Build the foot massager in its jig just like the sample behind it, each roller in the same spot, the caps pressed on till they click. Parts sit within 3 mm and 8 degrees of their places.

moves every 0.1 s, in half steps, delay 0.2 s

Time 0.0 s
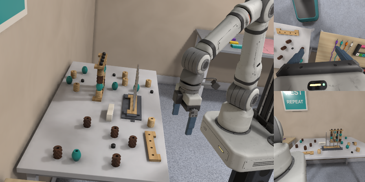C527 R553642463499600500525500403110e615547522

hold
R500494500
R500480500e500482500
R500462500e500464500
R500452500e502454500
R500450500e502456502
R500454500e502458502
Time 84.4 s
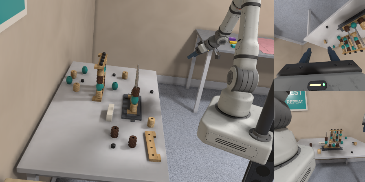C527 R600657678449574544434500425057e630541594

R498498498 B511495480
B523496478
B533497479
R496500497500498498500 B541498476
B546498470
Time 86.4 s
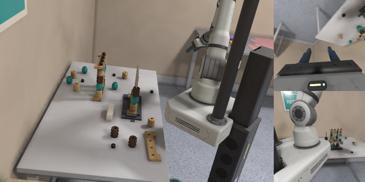C527 R603658704461575554419500442057e613541616

R433502490504504503500
R413502489504506503500
R399502486504506503500
R393502485506506503500
R391502485506506503500
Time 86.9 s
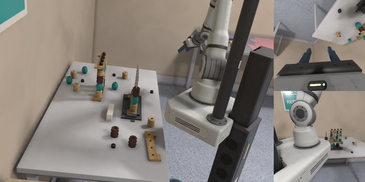C527 R587658702462573557417500444057e607540615

R393500483504504503500
R393498483504504503500
R393498483503506505500
R391500483503506505500
R391498485501506504500
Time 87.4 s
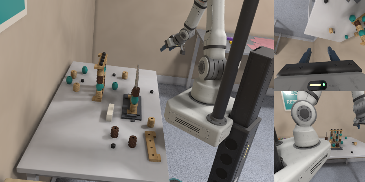C527 R558658698463570562415501448057e594539613

R393498483501506504500
R393498483503504505500
R393498483504504503500
R391496483504506503500
R392498481501506504500
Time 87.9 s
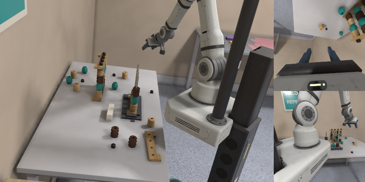C527 R530658694464567565412499452057e580541612

R394498481501506504500
R394496481502506502500
R394496481502506502500
R394496481502506502500
R394496481502506502500
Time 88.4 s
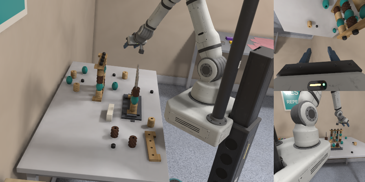C527 R504657690466565568410498457057e564546610

R394496481502506502500
R394498479502506502500
R394502479500508502500
R394508479500508502500
R396516478498508500500
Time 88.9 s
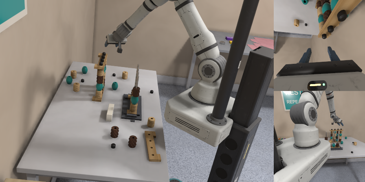C527 R473657684469563571407497463057e549553607

R400526478498510500500
R408538480498510500500
R418548480496510497500
R429562477494510497500
R435576476494512497500
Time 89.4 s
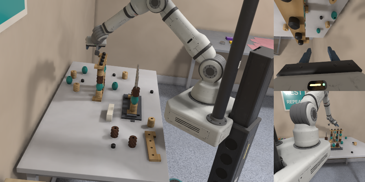C527 R447664679476565572404497471057e531569605

R447590476492512497500
R457598478492510499500
R469600478492510499500
R477598480494510497500
R483588481494510497500
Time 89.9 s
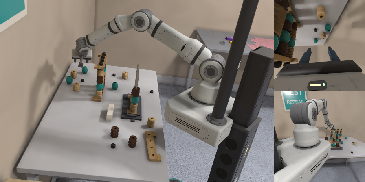C527 R432686673486570570402499482057e516593604

R489574484494508499500
R492554488
R495538491498502500500
R497520495498502500500
hold
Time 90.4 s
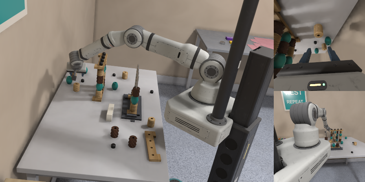C527 R428706669492573567401500489057e509614604

hold
hold
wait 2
R502510500
R502526502
R501544506
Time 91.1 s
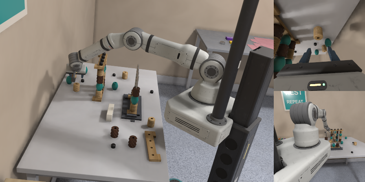C527 R428707668493574567401500489057e509617603

R501554508
R501554506
R501548504
R501536504
R501524504
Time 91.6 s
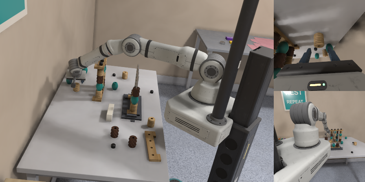C527 R428717669493574567401500489057e508627604

R500510502
R500504500
hold
hold
R500498500500500500460
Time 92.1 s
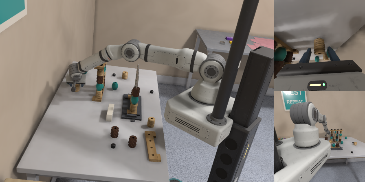C527 R428724670493574567401500489057e508633605

R500498500500500500460
R500500500500500500460
R500500500500500500460
R500500498500500500460
R500498498500500500461
R500496500
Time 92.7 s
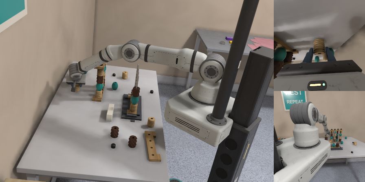C527 R428724670493574567401500489039e508633605

R500480500
R502458500
R502428498
R504404499
R510392492500502500500
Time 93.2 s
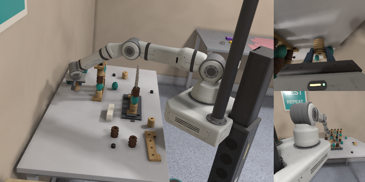C527 R428722670493574567401500489038e508628605

R519388487
R525388482
R530388481
R536392478
R542394479
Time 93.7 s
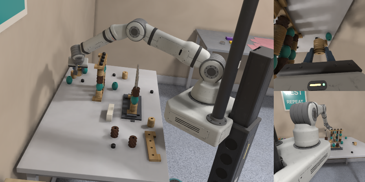C527 R432693668493574567401499490038e512602603

R544398479
R544402479
R540414481
R535430484
R524450490
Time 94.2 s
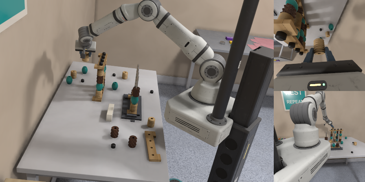C527 R442666662493574567401499490038e523575598

R516466493
R509484495
hold
hold
hold
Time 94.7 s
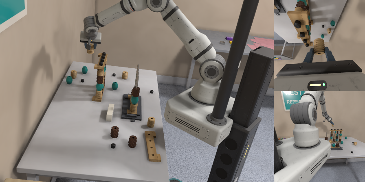C527 R448653660493574567401500490038e530565595

B500500504
R500498500 B500500516
B499500535
R499498496 B499500555
R499498494502498500500 B499502571
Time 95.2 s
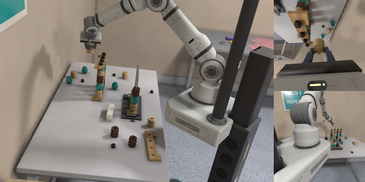C527 R448653659493574567401500490038e530565595

R499500496 B500503584
R498500498 B500504591
B501506590
B501508582
B501510566
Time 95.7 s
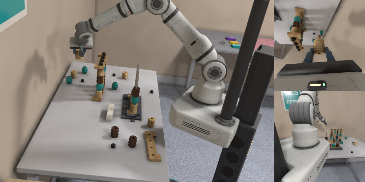C527 R435653627480574565404500470038e528565579

R502500502 B500512543
R499500504 B500513521
R499500506 B499514509
R501500506 B498515505
B496515504
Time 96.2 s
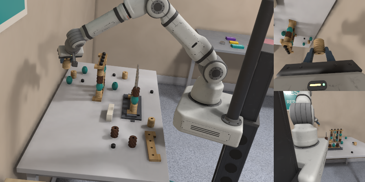C527 R426653596469573560411500454038e526565565

B496515506
B496515510
B496515512
B496516514
B497516516
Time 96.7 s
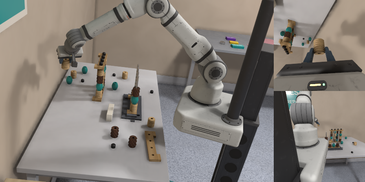C527 R425653595468574560412500453038e526565565

B497517518
B496517518
R500500498 B496517519
B496518521
B497519522
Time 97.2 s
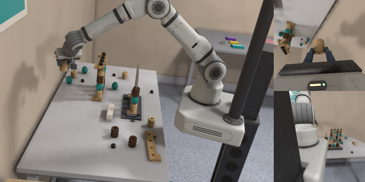C527 R425653587466574558414500450038e526565562

B496519523
B496520523
B496520523
B496521525
B496522524
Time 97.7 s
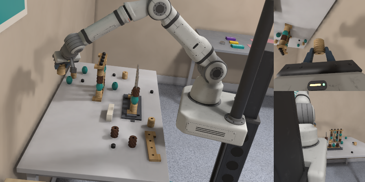C527 R424653576462574556417500445038e526565557

B496522524
B496523524
B496524524
B496524522
B496525521
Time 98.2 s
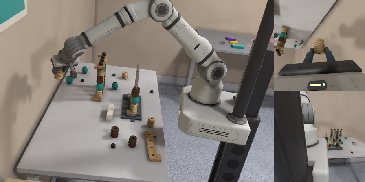C527 R424653564458574553421500439038e527565552

B496526522
B496526521
B496527520
B497528519
B497528518
